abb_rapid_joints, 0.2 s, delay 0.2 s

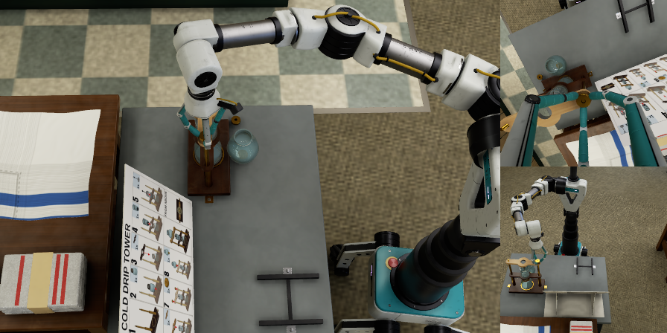R joints 102 20 -81 47 -93 103 160, 709 -117 313, 0 0 -100, 68 73 0, 24, tips 0 -18 198, 15 10 199, -17 9 199. Torso joints 306. Camera 561 590 1614, 2 -44 -90, -99 -10 3
MoveAbsJ [101.6,19.8,-81.2,46.6,-92.7,102.9,159.8], vmax, fine, tool0;
g_MoveTo 24.3;
Set_thumb [0.0,-18.4,198.4];
Set_index [15.2,9.7,198.7];
Set_middle [-16.7,9.3,198.9];
Set_torso [306.1];

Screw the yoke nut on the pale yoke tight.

MoveAbsJ [101.9,19.5,-81.7,45.9,-92.2,103.0,97.3], vmax, fine, tool0;
g_MoveTo 30.4;
Set_thumb [0.0,-21.8,198.4];
Set_index [18.5,11.1,198.8];
Set_middle [-18.7,10.6,199.0];
